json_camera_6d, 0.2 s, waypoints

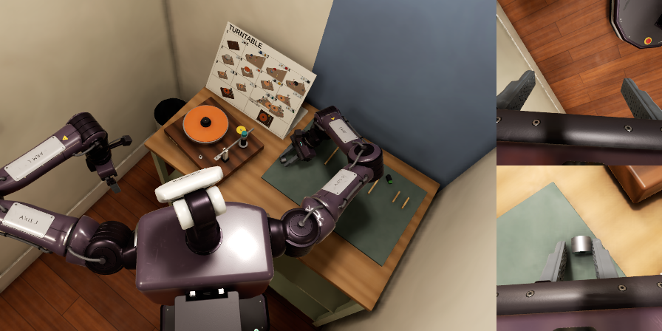R 146 -23 1459, -64 53 55, -34 -84 42, 32. L -445 29 1207, -6 47 88, 43 81 -40, 110. Base. Camera 1293, 6 -47 -88
{"right": {"position": [0.146, -0.023, 1.459], "rotation": [-0.685, -0.086, -0.723, -0.340, -0.840, 0.422], "gripper": 0.032}, "left": {"position": [-0.445, 0.029, 1.207], "rotation": [0.901, -0.356, 0.248, 0.430, 0.810, -0.399], "gripper": 0.110}, "base": [0.000, 0.000, 0.000]}

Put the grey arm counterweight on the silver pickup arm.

{"right": {"position": [0.145, -0.023, 1.458], "rotation": [-0.745, -0.033, -0.666, -0.340, -0.841, 0.421], "gripper": 0.032}, "left": {"position": [-0.445, 0.029, 1.207], "rotation": [0.901, -0.356, 0.247, 0.430, 0.810, -0.399], "gripper": 0.110}, "base": [0.000, 0.000, 0.000]}
